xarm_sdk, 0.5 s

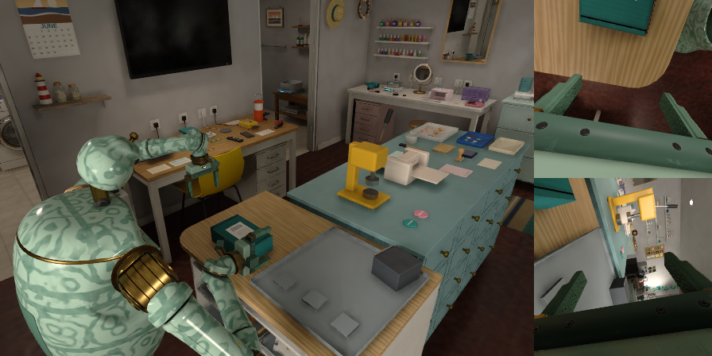R 495 -166 150, 100 2 -8, 8 0 100, 110. L 513 227 207, 2 0 -100, -100 3 -2, 110. Base. Camera -107 -844 844, 60 67 -44, 73 -68 -3
right.set_servo_cartesian([494.8, -166.1, 149.9, 94.4, 0.1, 90.9])
right.set_gripper_position(850)
left.set_servo_cartesian([512.5, 226.6, 206.8, -178.7, 0.2, -92.0])
left.set_gripper_position(850)
base.move(0.0, 0.0, 0.0)

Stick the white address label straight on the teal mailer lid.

finish()
